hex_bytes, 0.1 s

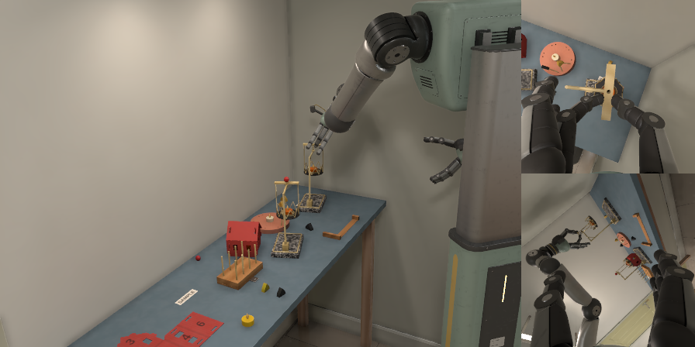R 566 603 1657, -86 34 37, 4 78 -62, 126, tips 0 -75 145, 23 74 147, 0 74 147, -23 74 147. L 194 609 1931, -48 87 10, 26 3 97, 7, tips 0 13 144, 23 -79 145, 0 -12 146, -23 -83 143. Base. Camera 871, -2 35 94, 100 5 0

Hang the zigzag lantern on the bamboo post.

8008008008008008000008008008008008008008008008008008008007FC80580B800800800FFF800800800800800800800800800800800800800800800
